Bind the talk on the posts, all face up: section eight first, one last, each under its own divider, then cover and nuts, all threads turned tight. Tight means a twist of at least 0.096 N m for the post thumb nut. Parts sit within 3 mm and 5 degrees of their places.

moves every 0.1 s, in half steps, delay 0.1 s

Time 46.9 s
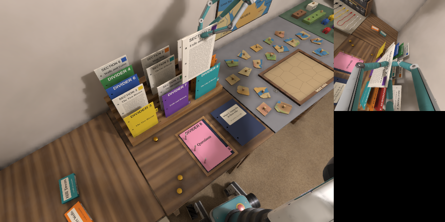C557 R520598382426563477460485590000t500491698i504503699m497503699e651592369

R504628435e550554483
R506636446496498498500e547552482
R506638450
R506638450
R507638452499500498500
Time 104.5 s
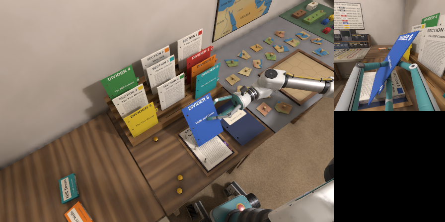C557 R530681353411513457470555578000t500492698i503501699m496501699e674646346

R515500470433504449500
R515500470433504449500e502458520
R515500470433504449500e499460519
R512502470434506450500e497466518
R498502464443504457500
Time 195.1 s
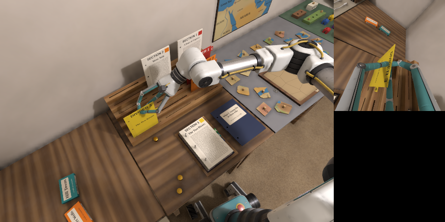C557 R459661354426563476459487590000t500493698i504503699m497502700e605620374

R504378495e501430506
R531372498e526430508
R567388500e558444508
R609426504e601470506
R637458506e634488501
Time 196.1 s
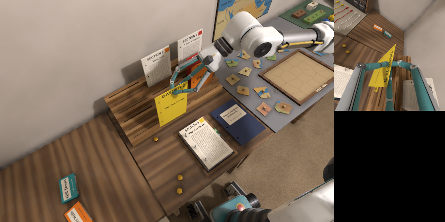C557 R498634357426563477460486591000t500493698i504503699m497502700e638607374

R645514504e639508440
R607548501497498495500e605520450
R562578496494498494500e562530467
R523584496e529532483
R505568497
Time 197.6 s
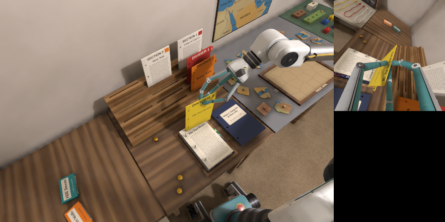C557 R523652358427564474459490590008t500489700i508505700m492505699e665614363

R508542502482496529500
R512562505476494542500
R516580507469494550500
R514586508469496555500
R512588509468496556500
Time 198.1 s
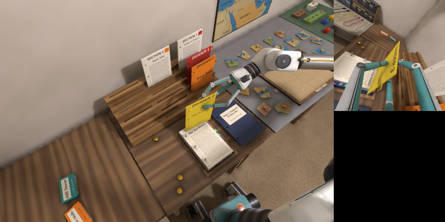C557 R524662358416539463457494590007t500490700i509505699m492505699e671624357

R510582506471496554500
R506566503476496546500e477624456
R505546501482498533500t500503500i498499500m502499500e477598460
R503524498490498519500t500505500i496498500m504498500
R501510497t500505500
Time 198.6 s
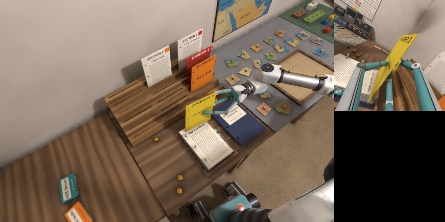C557 R526674359410505457457496590007t500491700i509505700m492505699e670649348

Rt500500499i495497500m499500500
Rt500505498i496496498m503496498
Rt500513495i487491493m513491494
Rt500521492i478486488m523486489
Rt500522490i475485486m525485487
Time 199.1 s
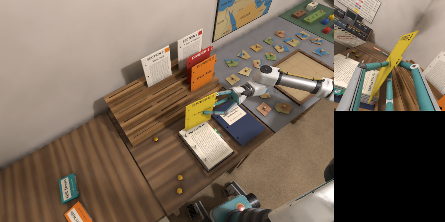C557 R526675359410501457457496590000t500493700i505504699m495504699e668652347

Rt500521491
Ri476485487
R501496497
R501490495496500498500
R502484492489502493500e511496496
R507488484472502479500e518498487
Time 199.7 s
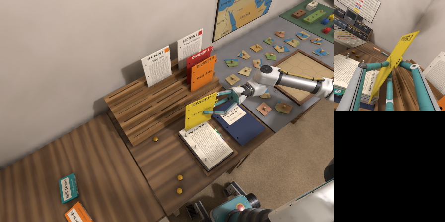C557 R526675359410501457457497590000t500495699i504504699m496504699e669652347

R510498478457504465500e524492486
R514506473444504456500e528476493
R515512470438506453500e527460503
R517514469435506452500
R517514469434506450500
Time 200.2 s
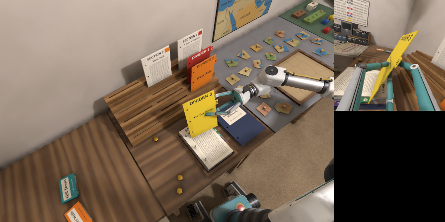C557 R528675355410509458462533587000t500495699i504504699m496504699e673648346

R517514469434506450500
R515512470436506449500
R515512470434504450500
R515512470434504450500
R515514470434504450500
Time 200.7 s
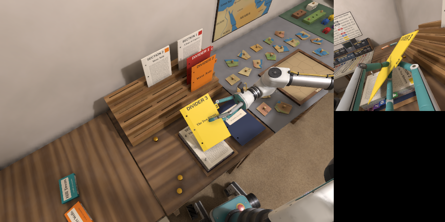C557 R532679349413520454486578561000t500495699i504504699m496504699e676639348

R512514470437506451500e496472516
R498514464445504458500
R481514460457504465500
R472520463474502478500
R475524473
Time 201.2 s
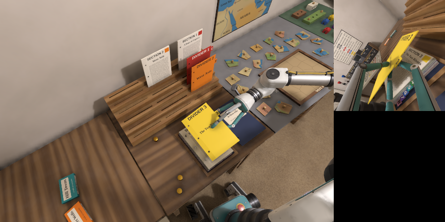C557 R534683342419526447516596522000t500495699i504504699m496504699e674635352

R485518486
R493510492t500519492m525484486
R496502498500500500500
hold
Rm524485487
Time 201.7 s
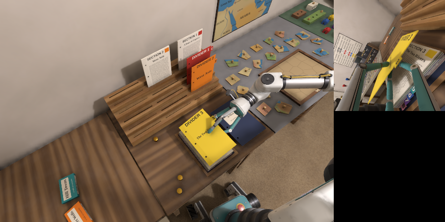C557 R531686339420527446521596517000t500495699i504504699m496504699e671637353

hold
hold
R501504497498500501500
R502510496498500504500
R502516496494500506500
R502516496495500507500
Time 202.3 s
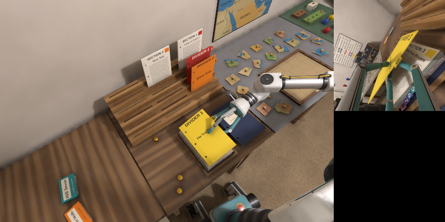C557 R531687339420526446520597516000t500495699i504504699m496504699e671638353

R500516496
R498514497
R498512497
R498512497
R498516497
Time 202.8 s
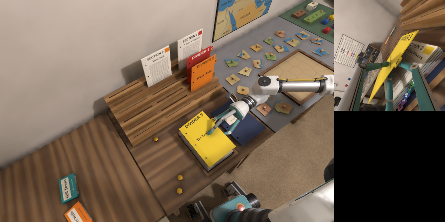C557 R531690339419522445517598514000t500495699i504504699m496504699e670641352

R498518497
hold
hold
R501500497
hold
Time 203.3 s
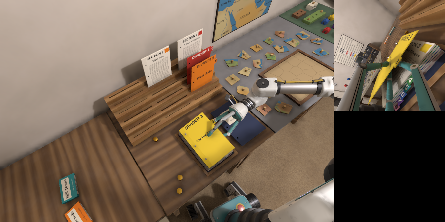C557 R531694339419522445517598514000t500495699i504504699m496504699e670643352

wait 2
R498498497501500495500
R495496496506500490500
R495496496508500486500
R495496496510500485500t500515494i482488491m518488491
Rt500505498i494496497m506496497
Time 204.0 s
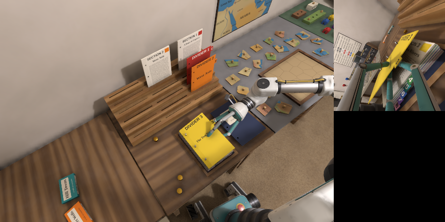C557 R531694339420526446521596516000t500495699i504504699m496504699e670641353

Rt500499500i501500500m499500500
Rt500499500i501501500m499501500
Rt500499500i501501500m499501500
Rt500498500i502501500m498501500
Rt500495500i505502500m495502500
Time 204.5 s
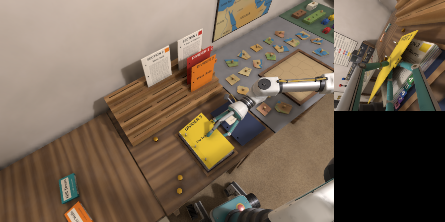C557 R531694339422532446525595519004t500492699i506506699m494506699e670639354

Rt500495500i506501500m494501500
Rt500496500
hold
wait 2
R509500504505500493500t500498500i502501500m498501500
R520500511509502488500
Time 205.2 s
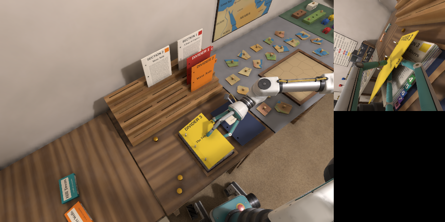C557 R531694339422531446525595519016t500486699i512508699m488507699e670639354

R534502519514502480500
R543502522515502475500
R547504526516502472500e525446499
R548502527516502472500
R550494531515502478500
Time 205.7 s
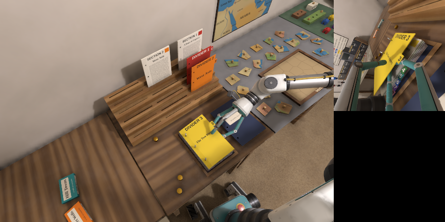C557 R538696343426546451538589526020t500484699i514509700m486509699e673631354

R550478531512502484500
R538448526
R520416523505498497500
R490394522516488504500
R465384527532478511500
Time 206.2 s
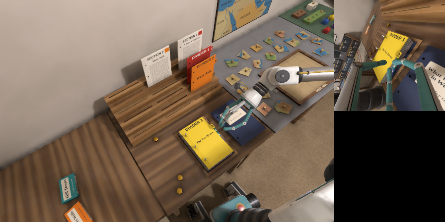C557 R547690350431557455548582532020t500484699i514509699m486508699e679622351

R444386530546468520500e470472531
R435390535556464525500
R430394538560460528500
R428396539563458528500
R428396539563458528500
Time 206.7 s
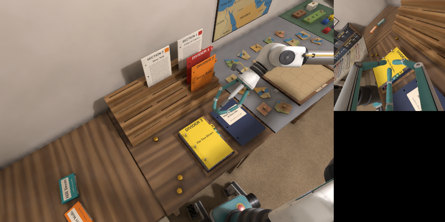C557 R537668357432562460527572564020t500484699i514509699m486508699e673617357

R428396539563458528500
R423396547562460527500e437476539
R417400555561462525500e425474541
R408412572554466522500e411478542
R400426586546470520500e397486541
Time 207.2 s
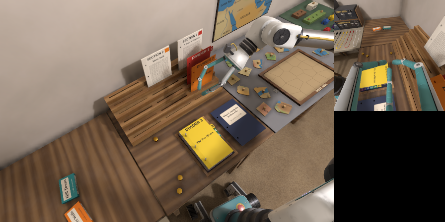C557 R522647368431565468492537592020t500484699i514509699m486508699e659612366

R396440595538476517500e390488538
R392450602532480516500
R392452604531482514500
R392452604530482512500
R393454603530482512500
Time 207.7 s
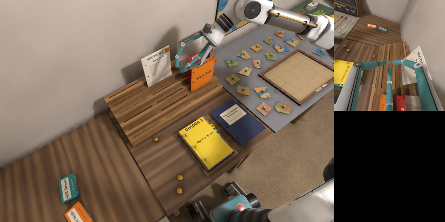C557 R500634388428564472471508595020t500484699i514509699m486508699e634609374

R398458596528484512500e364474505
R418464578522488510500e386472499
R440472556518492508500
R467484531
hold
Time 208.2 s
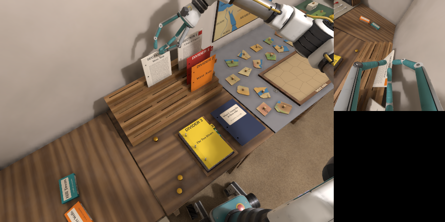C557 R481626407427563475460489591020t500484699i514509699m486508699e608604376

R498496504
hold
R501498497500500500500
hold
R498498497
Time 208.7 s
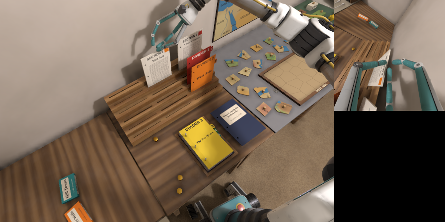C557 R479625409426563476459487590020t500484699i514509699m486508699e606603376

hold
hold
hold
hold
hold
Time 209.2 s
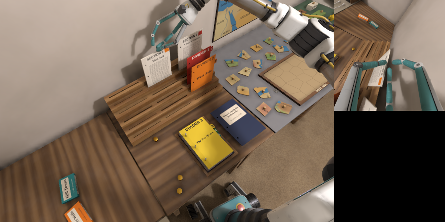C557 R479625409426563476459487590020t500484699i514509699m486508699e605603375

hold
hold
R498510497
R498524497
R497538495
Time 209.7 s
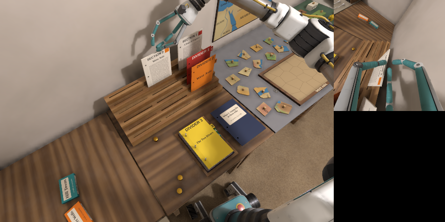C557 R479626409426563476459487590020t500484699i514509699m486508699e605603375

R498542497
R499538494
R500532496t500502500i498498500m502499500
Rt500504500i496497500m503498500
Rt500504500i496497500m503498500
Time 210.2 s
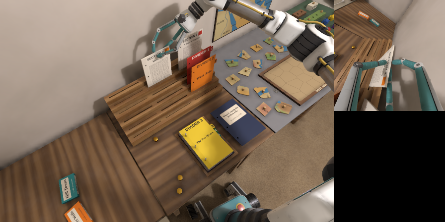C557 R478634409426563476459487590019t500485699i514508699m487508699e606608376

Rt500504500i496497500m503498500
Rt500504500i496498500m503498500
Rt500504500i495497500m503498500
Rt500499500i495497500m504498500
Ri495496499m504497500
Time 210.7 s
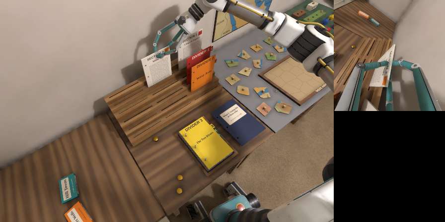C557 R479635409426563476459487590008t500490700i508505700m491506699e607609376

Ri495496499m504497500
Ri499498499m504497500
Rt500506498i493496497m506496497
Rt500517493i480489490m518489490
Rt500526489i469482482m529483483
Rt500527489i466480480m532481481
R500494496t500526489i467480480
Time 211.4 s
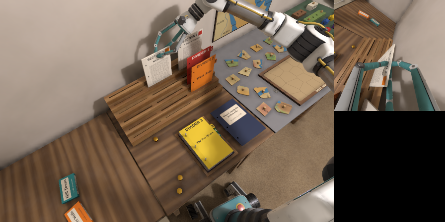C557 R479635409426563476459487590000t500491698i503503699m496503699e607609376

R500478496t500525489
R500452496
R500412496e489450497
R505388488
R529410462
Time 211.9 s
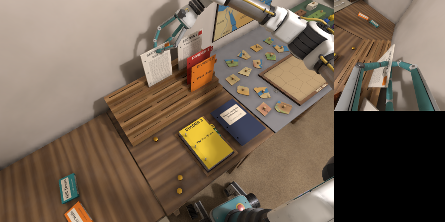C557 R479629409426563476459487590000t500491698i503503699m496503699e606606376

R555456431
R579512408
R590544397e637544497
R592562391e641544488
R591568390
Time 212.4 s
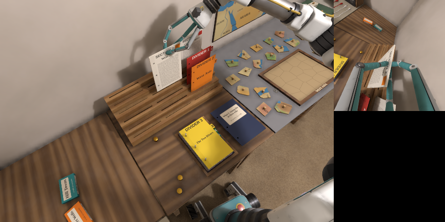C557 R492623395426563477460486591000t500491698i503503699m496503699e622604376

R588570389
R589570391
R587566392
R584560394497498499500e605524458
R578554399496498498500e595516456
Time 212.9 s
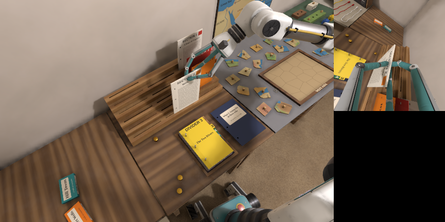C557 R509636375426563477460486591000t500491698i503503699m496503699e649612370

R570548409495498496500e583510459
R550544431495498496500e560512468
R529540458e538512478
R512536481
R502532492t500519492i475485486m524486487
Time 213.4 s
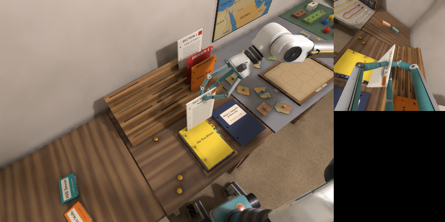C557 R523648358427564475459489591000t500491698i503503699m496503699e664615363

R500522496t500506498i491495496m509495496
Rt500499500i501500500m499500500
Rt500499500i501500500m499500500
Rt500499500i501500500m499500500
hold
R498500497498500501500
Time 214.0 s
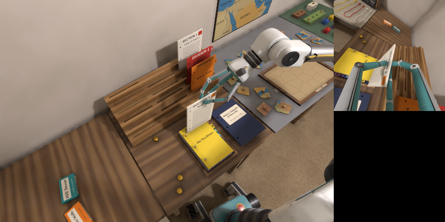C557 R523651358427564474459490591005t500488698i505504700m494505699e665617362

R501508497497500506500i500500499
R503520501492500514500t500500499
R508542502485500530500
R511562503478500543500
R515580505475502552500m500500499
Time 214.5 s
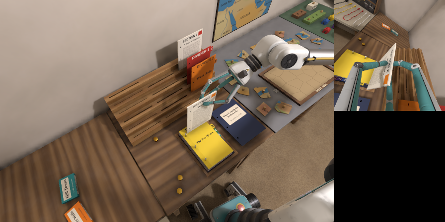C557 R523655358421554470459491591006t500488698i506505699m494504699e668620360

R515586505472502555500t500501500
R516588507471504558500
R512584505474504554500t500497502i505501501m496501501
R509566504479502547500t500499501i497497499m502498499
R505546501485502534500t500505498i489493495m510494496
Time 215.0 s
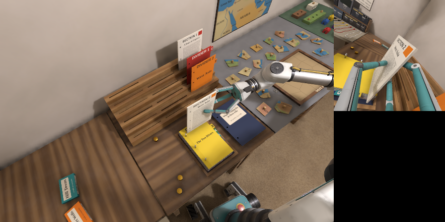C557 R525670359407514465464495593009t500486699i508505699m492505699e675640349

R502524499t500515494i478487489m521488490
Rt500523490i470483483m529483484
R500504496499500503500t500523491i469483483m529483484
hold
R501502497
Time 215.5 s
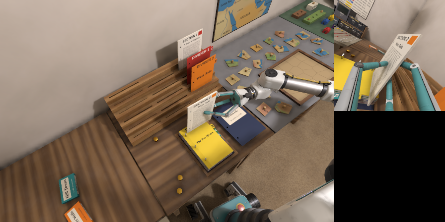C557 R526674359406500465465495594000t500490697i504502698m497502697e673652343

R501500497i469483482
R501494495497500495500
R502488492490500490500e511492498
R507490484472500479500e518482499
R512498477456500468500e521468504
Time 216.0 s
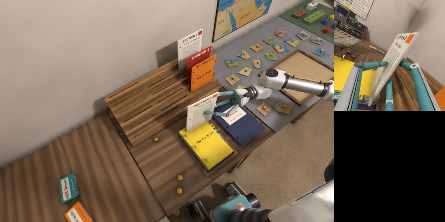C557 R526673359406501465465498594000t500490697i504502698m497502697e673651343

R514504473442500460500
R515510470435500457500
R514512469432502454500
R517518469433502453500t500522491
R517522469432502451500
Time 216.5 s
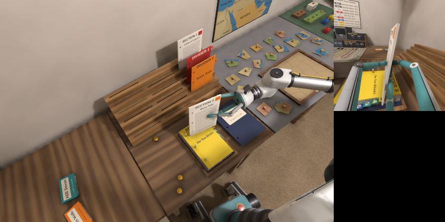C557 R529675353408513463473548584002t500489697i507498698m501502696e677643345

R517526469432502451500t500524490m520483487
R517528469432502451500i464492483m511482491
R518532471432502451500i462496483m504483494e494472517
R519534473431500450500i460500484m497481496
R515536466431500450500t500526490i461497485m505484493
